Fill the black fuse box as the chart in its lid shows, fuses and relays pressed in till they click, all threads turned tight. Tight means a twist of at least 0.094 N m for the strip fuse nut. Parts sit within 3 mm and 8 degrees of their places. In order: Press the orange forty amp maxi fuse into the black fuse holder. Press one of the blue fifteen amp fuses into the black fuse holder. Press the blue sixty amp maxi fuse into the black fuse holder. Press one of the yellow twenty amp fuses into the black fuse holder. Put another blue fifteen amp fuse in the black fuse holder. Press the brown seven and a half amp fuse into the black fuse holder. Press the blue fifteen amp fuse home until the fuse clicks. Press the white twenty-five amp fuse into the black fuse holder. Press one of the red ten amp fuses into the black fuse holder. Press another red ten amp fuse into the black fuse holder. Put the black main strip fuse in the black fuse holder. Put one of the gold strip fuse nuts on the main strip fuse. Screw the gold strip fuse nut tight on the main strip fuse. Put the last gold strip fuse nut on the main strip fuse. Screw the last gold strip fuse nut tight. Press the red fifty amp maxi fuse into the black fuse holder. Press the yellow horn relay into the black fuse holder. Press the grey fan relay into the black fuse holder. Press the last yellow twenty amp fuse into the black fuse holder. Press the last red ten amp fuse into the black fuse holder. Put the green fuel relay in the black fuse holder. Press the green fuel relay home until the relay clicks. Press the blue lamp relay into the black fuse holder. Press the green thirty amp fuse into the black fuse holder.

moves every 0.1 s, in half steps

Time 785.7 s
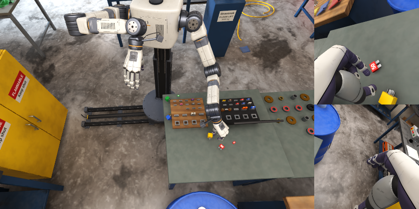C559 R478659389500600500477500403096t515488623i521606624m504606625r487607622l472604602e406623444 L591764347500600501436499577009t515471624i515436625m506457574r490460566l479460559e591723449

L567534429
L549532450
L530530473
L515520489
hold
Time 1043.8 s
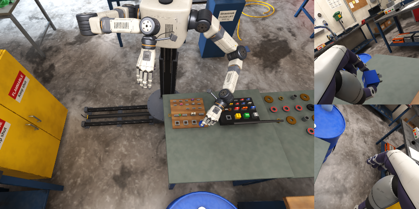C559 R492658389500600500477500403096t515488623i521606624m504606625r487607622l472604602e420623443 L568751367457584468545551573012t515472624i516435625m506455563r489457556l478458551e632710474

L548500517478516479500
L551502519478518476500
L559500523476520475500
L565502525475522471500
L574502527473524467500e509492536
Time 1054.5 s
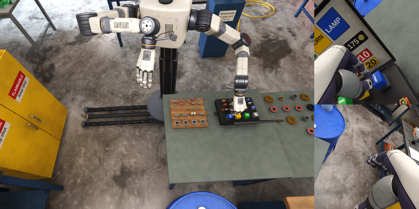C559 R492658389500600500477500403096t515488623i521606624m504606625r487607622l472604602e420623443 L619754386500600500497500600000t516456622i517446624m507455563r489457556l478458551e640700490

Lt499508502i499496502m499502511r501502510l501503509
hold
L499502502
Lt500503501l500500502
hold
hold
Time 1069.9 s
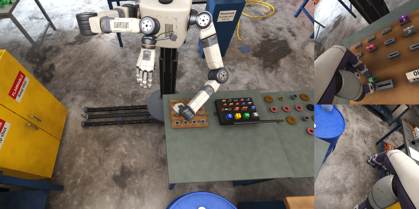C559 R492658389500600500477500403096t515488623i521606624m504606625r487607622l472604602e420623443 L537777400499600500528500404001t515465624i516441625m506457574r490460566l478461559e594715432

L500504500m500500497r500500497l501499498
L500496500t501492498i501507498l501500497
L501486498t501493498i501506498m500500497r500500497l501500497
L500470500t501492498i501507498m500500497r500500497l500500498
R500500500 L500462500t501491497i501508497m500500497r500500497l500500498
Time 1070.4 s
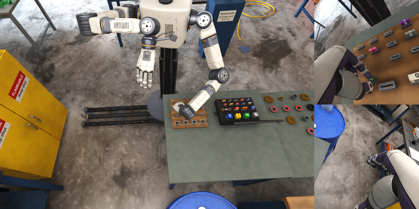C559 R492659389500600500477500403096t515488623i521606624m504606625r487607622l472604602e420623443 L537772400500600500528500404000t515462624i516444625m506456569r490460562l479461556e595715432

L500476500t501490497i501509497m500500497r500500497l501499498
L500490500t502489496i502510496m500500497l501499498
Lm500500497r500499498l501499498
Lm500500497r500499498l500499498
L500500497500498500500m500500497r500499498
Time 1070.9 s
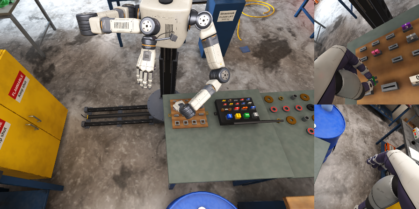C559 R492659389500600500477500403096t515488623i521606624m504606625r487607622l472604602e420623443 L537770400500600500528500404000t515461624i517444625m507456565r490459558l479459552e596714432

L499494492498492506500
L497486482495482512500m500499498r500499499l500499499
L499476470492470519500
L499468460492460525500
L499468455494454526500r500499499
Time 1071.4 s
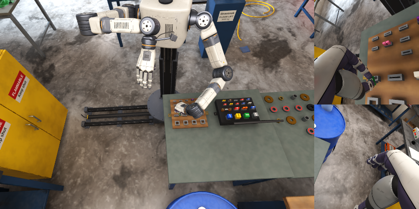C559 R492659389500600500477500403096t515488623i521606624m504606625r487607622l472604602e420623443 L536764392485599493552501414000t515461624i517444625m507455563r490458557l478458551e601714434

L499472455498450522500
L498482462503448513500
L497492469507446501500
L498500477511446493500
L500504482513448487500
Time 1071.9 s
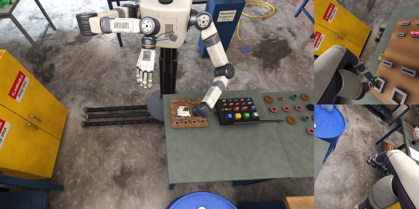C559 R492659389500600500477500403096t515488623i521606624m504606625r487607622l472604602e420623443 L536761384486599490586507449000t515461624i517444625m507455563r490458556l478458551e606715439

L500510484513448482500
L498510483511448481500
L499510486508448478500
L499510486507448480500
L500512484503448481500
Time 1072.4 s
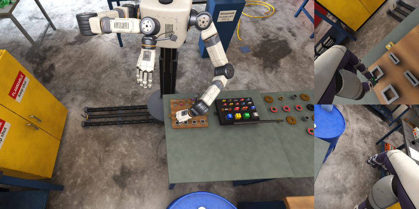C559 R492659389500600500477500403096t515488623i521606624m504606625r487607622l472604602e420623443 L536764380508600498600492495000t515461624i517444625m507455563r490458556l478458551e606716440

L501514480501446483500
L504516477499446486500
L503516474496444492500
L504518470493444499500
L507518467492444504500
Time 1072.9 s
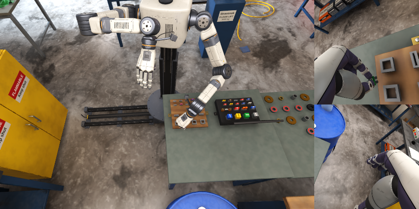C559 R492659389500600500477500403096t515488623i521606624m504606625r487607622l472604602e420623443 L538769373515599502588485544000t515461624i517444625m507455563r490458556l478458551e604719443

L508520465491446508500
L508522462491446511500
L508524462493444512500
L508522462494446513500
L507522467495450512500
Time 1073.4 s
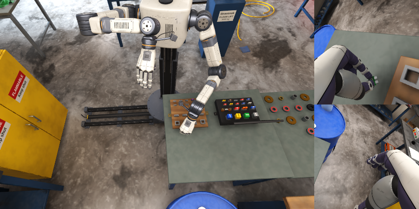C559 R492659389500600500477500403096t515488623i521606624m504606625r487607622l472604602e420623443 L540774363504600501557497582000t515461624i517444625m507455563r490458556l478458551e599725449

L506524471497456510500
L504526480498472506500
L502528491499488502500
L501520498500496500500t501491497i501508497r499499499
hold
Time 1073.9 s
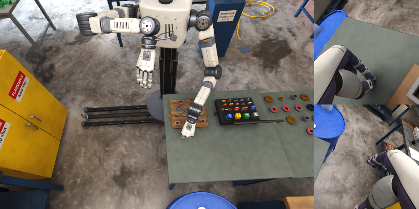C559 R492658389500600500477500403096t515488623i521606624m504606625r487607622l472604602e420623443 L540779359500600500541500591000t515458623i517448623m507455562r490457556l478458551e593728451

Lt500501502i499498502m500501512r500502510l501503508
Lt500500502
L502508501t500510502i498490502m500500506r500501506l500501504
L506500499t500515500i498485501m499500503r500500502l500500502
L508492499t500517500i498485500r500500501
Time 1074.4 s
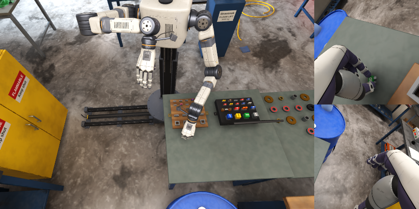C559 R492659389500600500477500403096t515488623i521606624m504606625r487607622l472604602e420623443 L541779359500600500541500591007t515468625i515436626m506456573r490460565l479461558e594728451

L508480496t500509500
L508476496t500501500i500499500
L505484497i500503500
hold
hold
